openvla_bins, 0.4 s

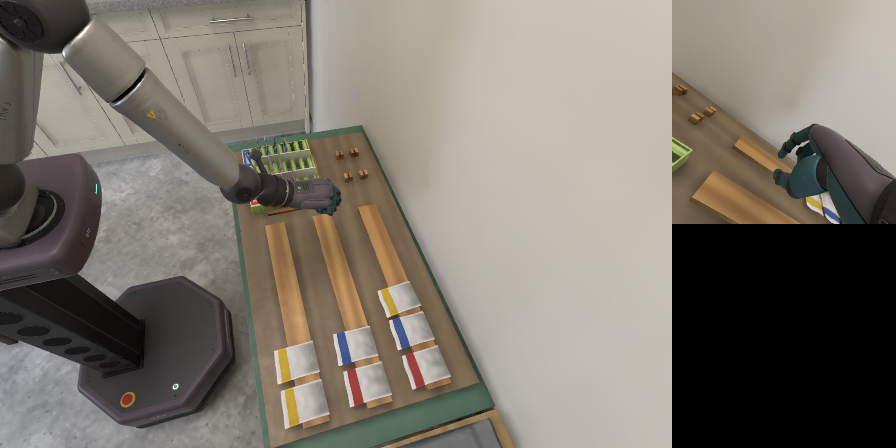R -20 -38 813, 31 46 83, 91 -40 -12, 4, tips 16 39 124, 21 71 126, 7 45 63, -10 43 56, -21 42 51. Base. Camera 808, 3 -57 -82

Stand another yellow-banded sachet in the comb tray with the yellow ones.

166 183 104 140 154 105 10 128 128 128 128 128 128 128 128 128 128 128 128 128 128 128 128 128 128
